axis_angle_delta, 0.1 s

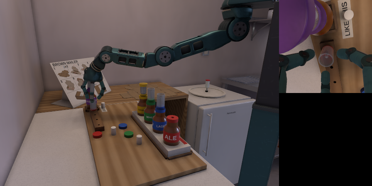R 598 433 1023, 11 3 -99, -94 -32 -12, 49, tips 0 -32 152, 29 17 152, -29 17 152. Base. Camera -162 963 1314, 62 -73 -28, -77 -64 0

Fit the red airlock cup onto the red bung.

position: -0.1 -0.1 -1.3; rotation: -0.60 0.80 0.04 0.1; gripper: 4.0; thumb: 0.0 0.5 0.0; index: -0.3 -0.2 0.0; middle: 0.4 -0.2 0.0
base: 0.0 0.0 0.0
